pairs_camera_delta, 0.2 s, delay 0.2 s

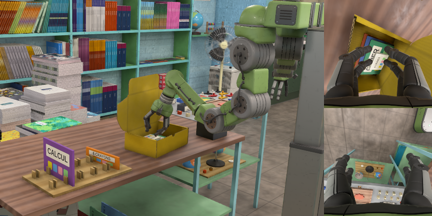R 662 -68 2423, -4 97 25, -55 18 -82, 126, tips 18 -74 147, 18 74 147, -18 74 147, -18 -74 147. L -39 97 1903, -36 85 38, -90 -43 11, 27, tips 18 22 147, 18 -22 147, -18 -22 147, -18 23 147. Base. Camera 675, 4 -97 -25

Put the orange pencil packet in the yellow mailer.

R: position x=+0 y=+0 z=+0 rotation rx=+0.1 ry=+0.0 rz=-0.1 | L: position x=-45 y=+2 z=-76 rotation rx=+1.5 ry=-19.5 rz=-12.5 grip=-7 thumb thumb_x=+0 thumb_y=-2 thumb_z=+0 index index_x=+0 index_y=+1 index_z=-1 middle middle_x=+0 middle_y=+1 middle_z=-1 ring ring_x=+0 ring_y=-2 ring_z=+0 | base forward=+0 left=+0 turn_left=+0.0
